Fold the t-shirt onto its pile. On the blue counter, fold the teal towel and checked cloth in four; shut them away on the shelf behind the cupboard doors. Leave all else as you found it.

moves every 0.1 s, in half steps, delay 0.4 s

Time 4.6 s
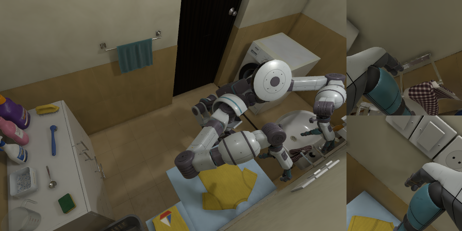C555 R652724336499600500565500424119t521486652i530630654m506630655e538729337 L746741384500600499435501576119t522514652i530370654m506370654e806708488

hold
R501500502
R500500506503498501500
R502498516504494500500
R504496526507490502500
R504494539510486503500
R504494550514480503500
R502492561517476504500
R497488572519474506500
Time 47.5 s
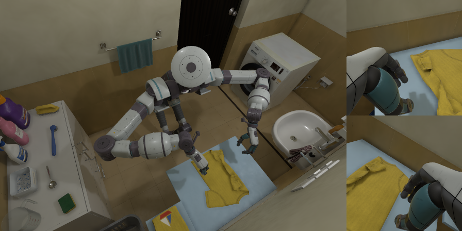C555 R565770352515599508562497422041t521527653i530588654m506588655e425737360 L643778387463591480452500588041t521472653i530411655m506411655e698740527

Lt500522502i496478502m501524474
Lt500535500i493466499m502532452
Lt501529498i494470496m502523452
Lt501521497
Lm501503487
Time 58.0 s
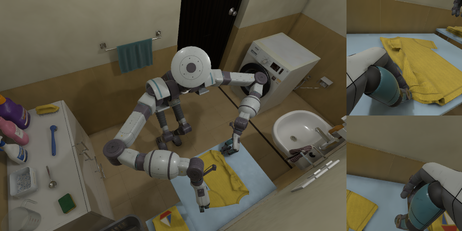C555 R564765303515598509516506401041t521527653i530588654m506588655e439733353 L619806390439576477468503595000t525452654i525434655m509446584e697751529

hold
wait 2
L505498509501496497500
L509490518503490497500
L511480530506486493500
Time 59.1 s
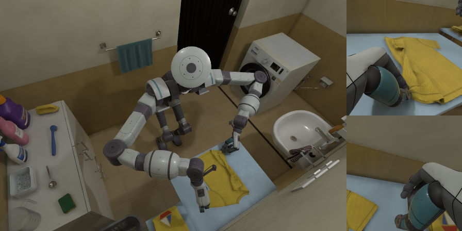C555 R564765303515598509516506401041t521527653i530588654m506588655e439734353 L621804393443578476462501593000t525452654i525434655m509444579e697750532

L483482496512498476500
L485482495512498476500t501471488
L485482495512496476500e507482429
L485484495512496476500
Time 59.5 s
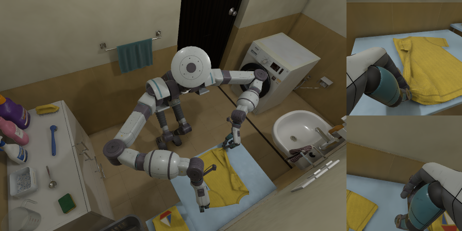C555 R564765303515598509516506401041t521527653i530588654m506588655e439733353 L622799398454586477455500589000t524452654i525434655m509444579e697748532

L485486493512498476500
L484490491514500475500
L481490490514500475500
L481492490514500475500t500474490i505528488
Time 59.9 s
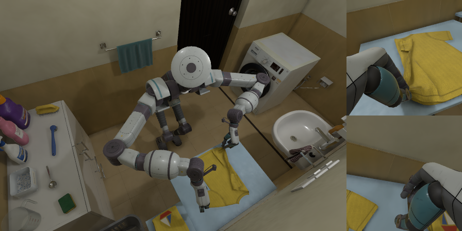C555 R564765303515598508516506401041t521527653i530588654m506588655e439734353 L620796397469594483452500588000t524452654i525434655m509444579e698746519

L481492488512500476500t501471488i506530486
L481494488512500476500t500474490i505527488
L481494490512502476500t500477491i504525490e480472413
L481494490515502477500t500476491i505527489
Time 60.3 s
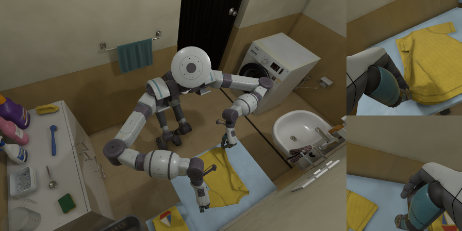C555 R564765303515598508516506401041t521527653i530588654m506588655e439734353 L617793396485599492451500587000t524452654i525434655m509444579e698743502

L481492490515500477500t500478491i504526489
L481494490512500476500t499481493i503521492
L481496488512500476500t499483494i503519493
L481498490512500476500t498485495i501518493m500500499e461454419
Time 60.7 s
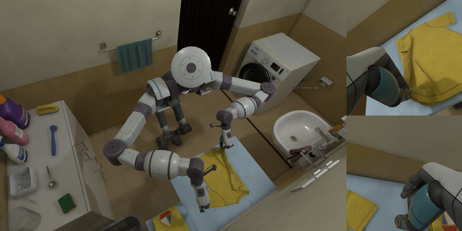C555 R564765303515598509516506401041t521527653i530588654m506588655e439734353 L614792394502600500452501587000t524451653i525433656m509444579e695739484

L481500488512500476500t496486496i498517494e458432422
L481502488512500476500t498485495i501518493e452428424
L481506488513500478500t499482494i502521492m500500501e444432425
L481510490513500478500t500484494i503520493e441430430
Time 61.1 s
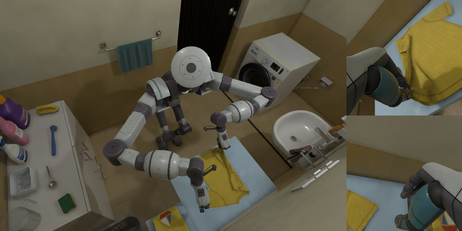C555 R564765303515598509516506401041t521527653i530588654m506588655e439733353 L611791393518598510452500588000t526452654i530434656m509444579e689734467

L482508487512500476500t500483494i503522492e435428430
Re498494501 L481508488512500476500t500480493i504524491e431432432
L481506488512500476500t500477491i504526489e426440434
L481508490513500478500t500474490i504528488e419438439
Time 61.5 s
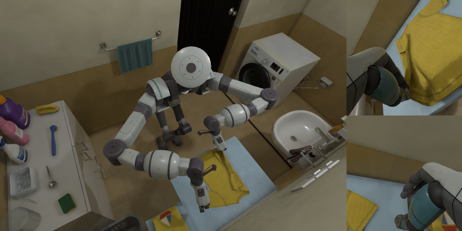C555 R563765303515598509516506401041t521527653i530588654m506588655e439734353 L607791391533593518452500588000t524451654i525433656m509444578e679721452

L481510490513500478500t501475490i502526488e416440442
L481510488511500479500t504480493i503523491m500500499e410446444
L482512487510500477500t505478491i504526489e409452447
L483514489512500476500t505475490i505528488e416474448
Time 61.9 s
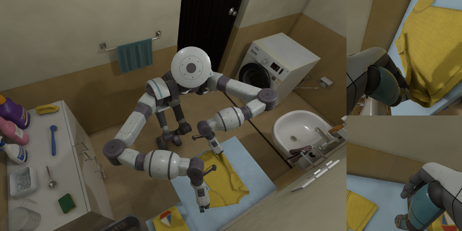C555 R564765303515598508516506401041t521527653i530588654m506588655e439733353 L604793389548584526452500588000t524452654i528434656m509444579e665707438

L484518491513500478500t505476491i505526489e430500452
L486522490511500479500t504478492i503524490
R502500499 L488524490511500479500t503485495i502517494
L486524490513500478500t504486496i502516495
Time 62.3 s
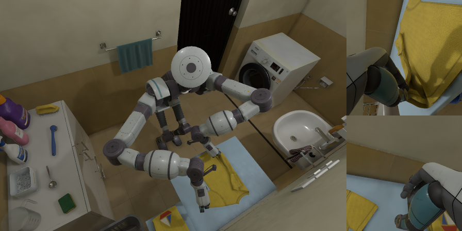C555 R564765303515598509516506401041t521527653i530588654m506588655e439733353 L601795387560572533451500587000t519451653i525434655m509444578e647696426

L486522490511502479500
L488522492509502479500e438514466
L491518493509500484500e445506474
L492512497507500489500t504487496e457502482
